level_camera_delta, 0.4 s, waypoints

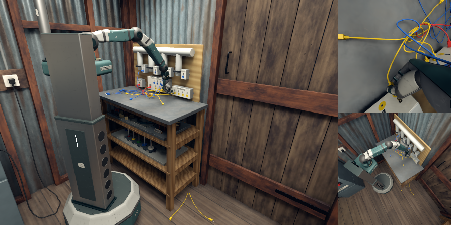R 28 416 1584, 70 70 -11, -58 66 48, 1, tips 17 34 125, 16 56 126, 6 45 63. Base. Camera 1325, 0 35 93, 100 -1 0

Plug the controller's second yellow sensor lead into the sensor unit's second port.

R502500501500500500499t500520493i504479491m500500500 B500500499
